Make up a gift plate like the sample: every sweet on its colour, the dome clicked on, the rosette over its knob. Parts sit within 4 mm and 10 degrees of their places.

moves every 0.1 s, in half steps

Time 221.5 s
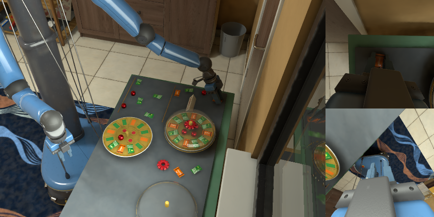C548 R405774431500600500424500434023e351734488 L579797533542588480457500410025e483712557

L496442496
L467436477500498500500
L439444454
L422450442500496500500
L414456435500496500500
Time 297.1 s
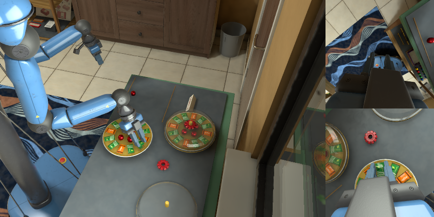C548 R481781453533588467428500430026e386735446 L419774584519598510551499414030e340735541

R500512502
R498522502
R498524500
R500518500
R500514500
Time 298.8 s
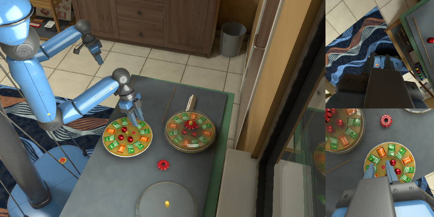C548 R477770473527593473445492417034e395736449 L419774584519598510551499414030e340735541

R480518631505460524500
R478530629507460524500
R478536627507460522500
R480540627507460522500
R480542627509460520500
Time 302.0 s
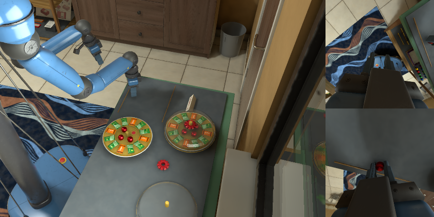C548 R466796545500600500525500403025e419726481 L419774584519598510551499414030e340735541

R506454422
R507468386
R508476368
R510476364
R510474364
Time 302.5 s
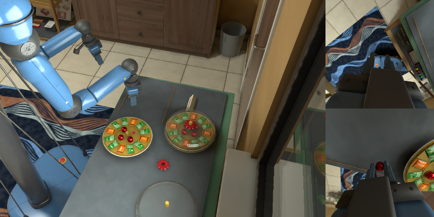C548 R468786516500600501524501403025e409734462 L419774584519598510551499414030e340735541

R510474366
R510478366
R510482368
R508496382
R507510406
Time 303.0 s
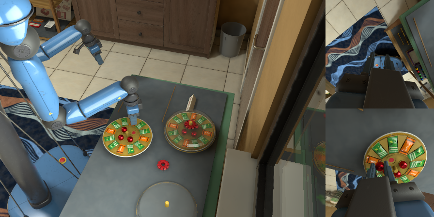C548 R470781481500600501524501403025e398736450 L419774584519598510551499414030e340735541

R502510446
R501504482
hold
hold
R500502500498500500500
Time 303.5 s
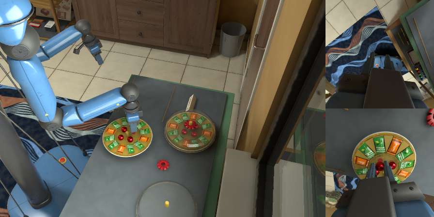C548 R471782474500600500525500403025e396736449 L419774584519598510551499414030e340735541

hold
hold
R500516500
R502530500
R502530498
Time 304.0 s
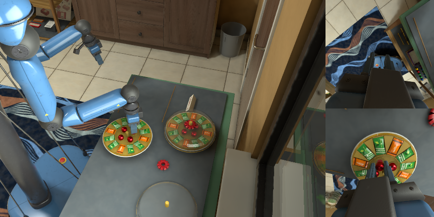C548 R471784474500600500525500403025e396736449 L419774584519598510551499414030e340735541

R500524498
R498518500
R500510500500500500506
R500506500
hold
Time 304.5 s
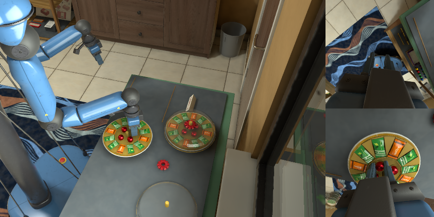C548 R471788474500600500525500403025e396736449 L419774584519598510551499414030e340735541

hold
hold
hold
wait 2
R500464500
R504428492500502500497
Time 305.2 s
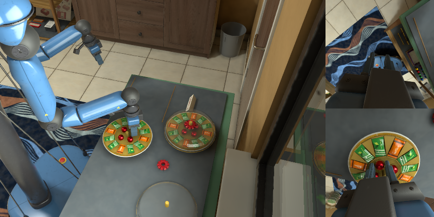C548 R471785474500600500525500403031e396736449 L419774584519598510551499414030e340735541

R523430451500510496500
R541450407498518494500
R550474380498524494500
R554494374498526494500
R554504372496526494500
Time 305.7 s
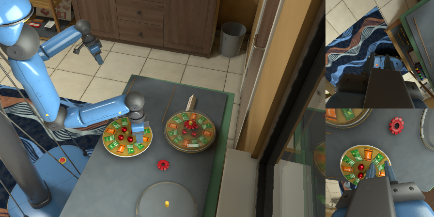C548 R481773450504600499508499400028e402735449 L419774584519598510551499414030e340735541

R554504372496526492500
R554502374498524492500
R554502372498524492500
R556504372498526492500
R556504372498526490500
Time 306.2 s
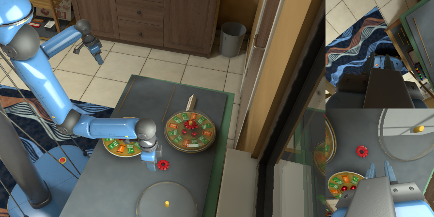C548 R494774420509600497487498401028e416733442 L419774584519598510551499414030e340735541

R556506372498526490500
R552510376500526492500
R547516393500522492500
R537520413498518494500
R521514449498510496500
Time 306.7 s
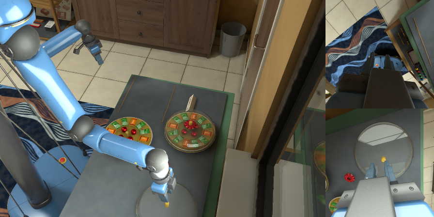C548 R508776388515599495465500406028e431726429 L419774584519598510551499414030e340735541

hold
hold
hold
hold
hold
